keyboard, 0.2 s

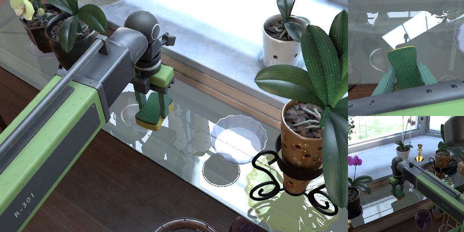R -108 859 766, 0 100 0, 90 0 -45, 51. Camera 938, -5 76 65, 100 7 0

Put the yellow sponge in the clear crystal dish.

> x2
